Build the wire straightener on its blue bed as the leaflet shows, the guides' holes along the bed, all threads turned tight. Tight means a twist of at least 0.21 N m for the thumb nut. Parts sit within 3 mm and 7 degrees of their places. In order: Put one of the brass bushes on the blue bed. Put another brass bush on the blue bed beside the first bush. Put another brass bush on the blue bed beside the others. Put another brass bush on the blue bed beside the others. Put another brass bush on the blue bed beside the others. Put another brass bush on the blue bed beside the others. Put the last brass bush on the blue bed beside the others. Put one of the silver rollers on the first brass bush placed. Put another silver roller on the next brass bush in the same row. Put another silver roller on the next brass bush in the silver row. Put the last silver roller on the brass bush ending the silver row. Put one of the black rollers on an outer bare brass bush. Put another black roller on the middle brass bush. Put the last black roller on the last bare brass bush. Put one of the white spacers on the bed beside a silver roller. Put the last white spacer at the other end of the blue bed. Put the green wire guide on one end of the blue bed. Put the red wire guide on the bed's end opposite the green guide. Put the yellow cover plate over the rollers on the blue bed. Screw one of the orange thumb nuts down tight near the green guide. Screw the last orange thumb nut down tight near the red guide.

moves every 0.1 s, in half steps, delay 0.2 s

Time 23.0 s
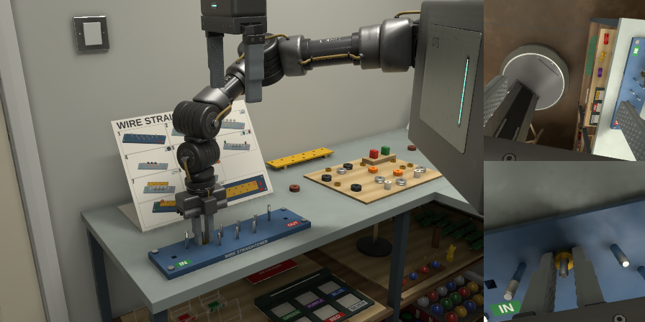C520 R474639484500600500582500558018e511538522 L498536406500600500456500590110e539450354

R500500500500500500508
hold
hold
R500492500
R500476500
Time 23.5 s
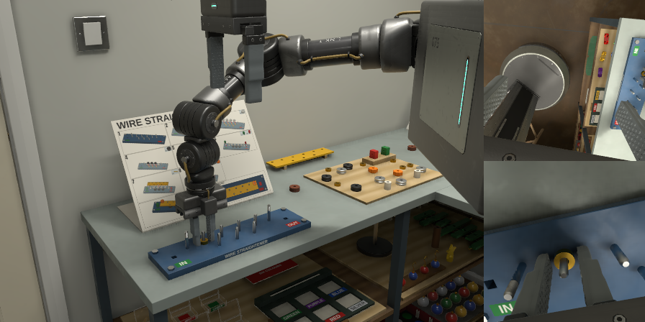C520 R474639484500600500582500558026e511538522 L498536406500600500456500590110e539450354

R500454500
R500434500
R509432508
R522446521
